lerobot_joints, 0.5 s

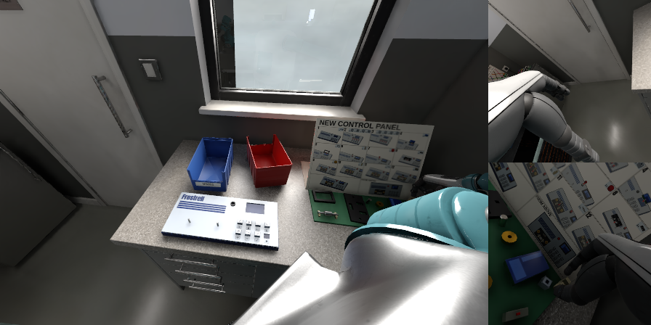R joints 112 131 -112 53 118 -54 -62, 14 -789 67, 0 0 -100, 88 -47 0, 12, tips 15 28 125, 15 66 126, 6 44 74. L joints 72 65 -31 124 74 -104 45, 419 320 352, 0 0 -100, -100 0 0, 96, tips 15 12 123, 21 -106 124, 4 -106 125. Torso joints 410. Base. Head -37 41. Camera 105 -51 565, 60 -45 -66, -60 -80 0
{"right_j1.pos": 112.5, "right_j2.pos": 131.3, "right_j3.pos": -112.4, "right_j4.pos": 52.6, "right_j5.pos": 117.6, "right_j6.pos": -54.3, "right_j7.pos": -61.6, "right_grip.pos": 12, "right_thumb_x.pos": 15.4, "right_thumb_y.pos": 27.9, "right_thumb_z.pos": 124.6, "right_index_x.pos": 15.3, "right_index_y.pos": 65.6, "right_index_z.pos": 125.7, "right_middle_x.pos": 6.2, "right_middle_y.pos": 43.6, "right_middle_z.pos": 74.3, "left_j1.pos": 72.2, "left_j2.pos": 65.2, "left_j3.pos": -31.3, "left_j4.pos": 123.8, "left_j5.pos": 73.9, "left_j6.pos": -103.8, "left_j7.pos": 45.0, "left_grip.pos": 100, "left_thumb_x.pos": 15.2, "left_thumb_y.pos": 12.0, "left_thumb_z.pos": 123.1, "left_index_x.pos": 21.2, "left_index_y.pos": -105.7, "left_index_z.pos": 124.2, "left_middle_x.pos": 4.1, "left_middle_y.pos": -106.2, "left_middle_z.pos": 125.3, "t1.pos": 410.0, "forward.pos": 0.0, "left.pos": 0.0, "turn_left.pos": 0.0, "pan.pos": -36.8, "tilt.pos": 41.2}

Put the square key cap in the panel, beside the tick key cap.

{"right_j1.pos": 117.2, "right_j2.pos": 132.4, "right_j3.pos": -116.9, "right_j4.pos": 52.6, "right_j5.pos": 116.3, "right_j6.pos": -51.7, "right_j7.pos": -62.7, "right_grip.pos": 12, "right_thumb_x.pos": 15.7, "right_thumb_y.pos": 27.6, "right_thumb_z.pos": 124.7, "right_index_x.pos": 15.2, "right_index_y.pos": 66.1, "right_index_z.pos": 125.9, "right_middle_x.pos": 6.2, "right_middle_y.pos": 43.2, "right_middle_z.pos": 73.8, "left_j1.pos": 72.1, "left_j2.pos": 65.2, "left_j3.pos": -31.3, "left_j4.pos": 123.8, "left_j5.pos": 73.9, "left_j6.pos": -103.8, "left_j7.pos": 45.0, "left_grip.pos": 100, "left_thumb_x.pos": 15.2, "left_thumb_y.pos": 12.0, "left_thumb_z.pos": 123.1, "left_index_x.pos": 21.2, "left_index_y.pos": -105.7, "left_index_z.pos": 124.2, "left_middle_x.pos": 4.1, "left_middle_y.pos": -106.2, "left_middle_z.pos": 125.3, "t1.pos": 410.0, "forward.pos": 0.0, "left.pos": 0.0, "turn_left.pos": 0.0, "pan.pos": -36.8, "tilt.pos": 41.2}
